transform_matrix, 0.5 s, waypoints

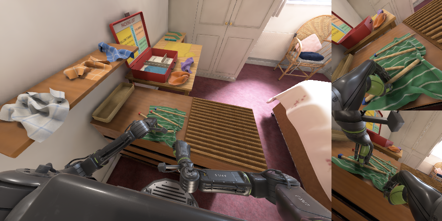R 335 18 711, 29 28 -91, 95 2 31, 0, tips 15 45 122, 21 56 125, 4 56 124, -13 52 122, -28 54 109. L 423 155 712, 4 -7 -100, -100 -8 -4, 7, tips 16 -34 125, 21 -56 126, 4 -55 126, -13 -53 122, -28 -51 110. Base. Head 12 50. Camera 96 16 1315, 63 13 -77, 21 -98 0
right matrix: -0.102 0.951 0.293 0.335 0.960 0.017 0.278 0.018 0.259 0.310 -0.915 0.711; gripper: 0.000; thumb: 0.015 0.045 0.122; index: 0.021 0.056 0.125; middle: 0.004 0.056 0.124; ring: -0.013 0.052 0.122; little: -0.028 0.054 0.109
left matrix: 0.074 -0.996 0.042 0.423 -0.995 -0.077 -0.066 0.155 0.069 -0.037 -0.997 0.712; gripper: 0.007; thumb: 0.016 -0.034 0.125; index: 0.021 -0.056 0.126; middle: 0.004 -0.055 0.126; ring: -0.013 -0.053 0.122; little: -0.028 -0.051 0.110
base: 0.000 0.000 0.000
head: 0.208 0.872

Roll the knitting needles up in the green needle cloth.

right matrix: -0.102 0.950 0.294 0.335 0.961 0.017 0.278 0.018 0.259 0.311 -0.915 0.711; thumb: 0.017 0.055 0.118; index: 0.020 0.048 0.122; middle: 0.004 0.054 0.123
left matrix: 0.074 -0.996 0.042 0.422 -0.995 -0.077 -0.066 0.174 0.069 -0.037 -0.997 0.716; gripper: 0.000; thumb: 0.016 -0.049 0.120; index: 0.020 -0.048 0.123; middle: 0.005 -0.051 0.124; ring: -0.013 -0.051 0.121; little: -0.028 -0.051 0.109
head: 0.206 0.872
